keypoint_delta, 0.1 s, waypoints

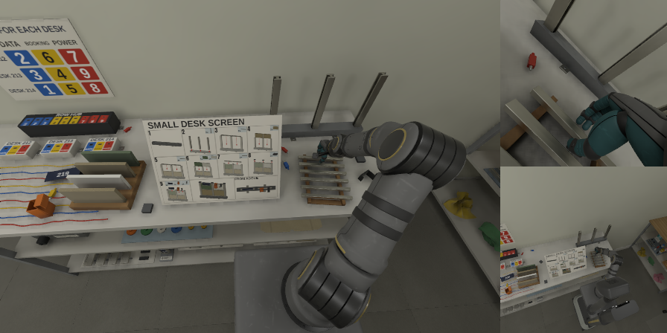R 284 666 535, 0 100 1, 6 -1 100, 24, tips 13 21 104, 18 57 105, 4 58 105. Base. Camera 694, 0 81 59, 100 0 0

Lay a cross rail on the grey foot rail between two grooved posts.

R500501500500500504500500495t500503501i500496500m500497501 B499500500
